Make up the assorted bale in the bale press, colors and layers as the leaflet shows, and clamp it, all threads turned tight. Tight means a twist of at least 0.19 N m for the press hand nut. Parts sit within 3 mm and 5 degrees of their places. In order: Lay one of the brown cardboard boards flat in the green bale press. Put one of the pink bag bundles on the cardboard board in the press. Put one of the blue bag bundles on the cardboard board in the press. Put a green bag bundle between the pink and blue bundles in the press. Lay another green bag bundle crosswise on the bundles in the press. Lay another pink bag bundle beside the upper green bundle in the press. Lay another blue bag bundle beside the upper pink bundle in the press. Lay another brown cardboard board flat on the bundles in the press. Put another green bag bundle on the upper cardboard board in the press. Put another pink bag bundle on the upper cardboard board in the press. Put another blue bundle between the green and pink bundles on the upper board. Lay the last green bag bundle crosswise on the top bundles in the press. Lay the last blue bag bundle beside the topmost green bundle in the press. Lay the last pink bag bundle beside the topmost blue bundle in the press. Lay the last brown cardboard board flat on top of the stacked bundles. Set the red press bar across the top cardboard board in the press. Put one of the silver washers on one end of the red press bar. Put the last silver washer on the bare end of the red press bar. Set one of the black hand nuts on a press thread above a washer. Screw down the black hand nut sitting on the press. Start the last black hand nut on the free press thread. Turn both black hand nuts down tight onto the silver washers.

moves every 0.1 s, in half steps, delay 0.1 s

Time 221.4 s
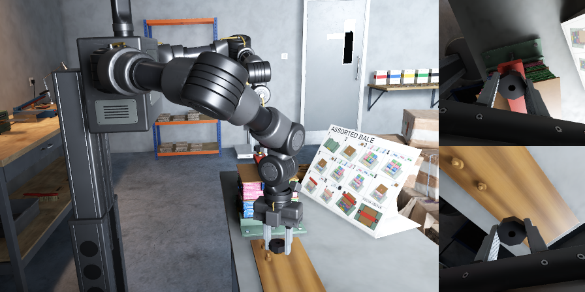C515 R538620452501600500591499458040e504514416 L541596579500600500591500459040e526501632

R510432600501428502500
R510438606500424500500
R510442609500422500500
R510444609500424500500
R510444609501424502500e546454584
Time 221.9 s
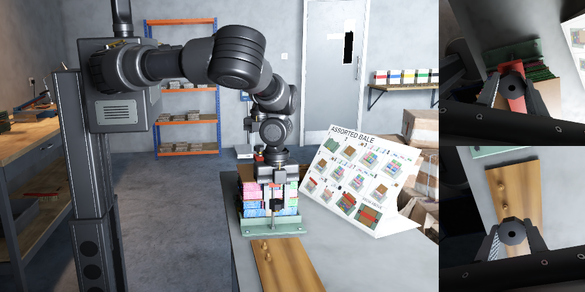C515 R540604476500600500599500517040e515503430 L541596579500600500591500459040e526501632

R510446609500422500500e543454590
R511448613500420500500e539454597
R510460611500422500500e534464599
R510476609501424502500
R508496588500438500500
